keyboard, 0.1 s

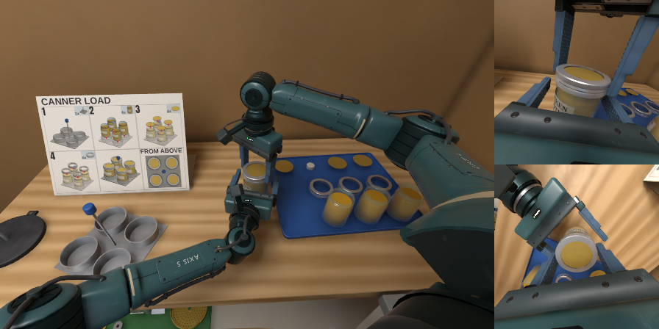R 24 389 435, 1 100 -1, -72 1 69, 72. L 27 428 451, 23 -1 97, 97 0 -23, 94. Base. Head -27 40. Camera 542, 0 65 76, 100 0 0

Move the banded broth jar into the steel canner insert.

R> r17 x10
